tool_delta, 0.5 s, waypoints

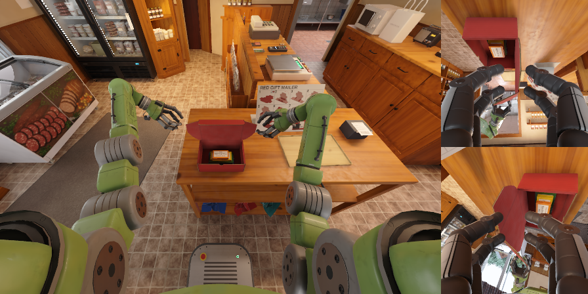R 197 491 503, -52 76 38, -18 34 -92, 30, tips 18 -23 147, 18 23 146, -18 23 146, -18 -23 147. L -212 501 553, 72 69 3, 0 -4 100, 30, tips 18 23 147, 18 -23 147, -18 -23 147, -18 23 147. Base. Head 0 52. Camera 1601, 0 79 62, 100 0 0

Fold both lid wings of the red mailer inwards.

R524460533460478509501i500500500m500500500r500500500 L502512527502500498499t500500500i500499500m500500500r500501500 B500500500
